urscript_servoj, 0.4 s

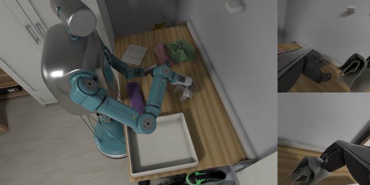R joints 51 29 -61 106 9 -88 94, 551 -137 991, 27 17 -95, 85 -51 15, 4, tips 8 39 123, 20 56 125, 5 59 125. L joints 8 12 -56 103 -58 -59 140, 451 6 934, 70 -57 -43, -68 -72 -15, 31, tips 15 -24 124, 21 -69 125, 4 -70 125. Torso joints 389. Base. Camera 252 -715 1915, 2 55 -84, 98 -19 -11
servoj([0.8902, 0.5046, -1.0679, 1.8422, 0.1538, -1.5433, 1.6376]) # right
rq_move(245) # right
set_thumb([0.008, 0.039, 0.123]) # right
set_index([0.020, 0.056, 0.125]) # right
set_middle([0.005, 0.059, 0.125]) # right
servoj([0.1450, 0.2059, -0.9713, 1.8017, -1.0204, -1.0277, 2.4503]) # left
rq_move(174) # left
set_thumb([0.015, -0.024, 0.124]) # left
set_index([0.021, -0.069, 0.125]) # left
set_middle([0.004, -0.070, 0.125]) # left
set_torso([0.389])
set_base([0.000, 0.000, 0.0000])

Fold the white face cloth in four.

servoj([0.8577, 0.4533, -1.0531, 1.8104, 0.0457, -1.6262, 1.7714]) # right
rq_move(255) # right
set_thumb([0.017, 0.057, 0.117]) # right
set_index([0.020, 0.046, 0.121]) # right
set_middle([0.005, 0.052, 0.122]) # right
servoj([0.1511, 0.1343, -0.9744, 1.7435, -1.0618, -1.0744, 2.4481]) # left
rq_move(175) # left
set_thumb([0.015, -0.023, 0.124]) # left
